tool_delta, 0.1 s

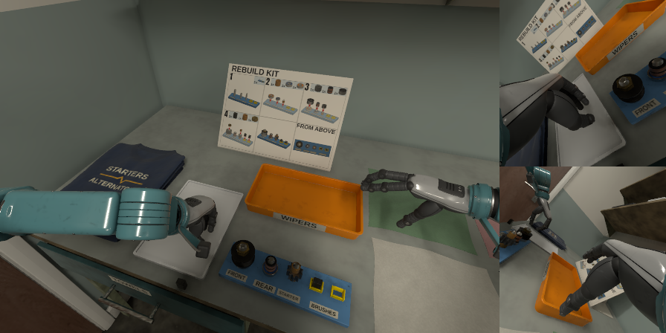R 295 405 336, -49 82 31, -69 -58 44, 96, tips 15 -12 123, 21 106 124, 4 106 125. L -101 465 301, 0 100 0, -30 0 -95, 21, tips 15 -28 124, 21 -65 125, 4 -65 125. Base. Head 20 41. Camera 545, 0 66 75, 100 0 0

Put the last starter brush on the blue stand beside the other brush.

R500500500t500500500i500500500 L489508514500500500501t500499500i500500500m500500500 B500500500
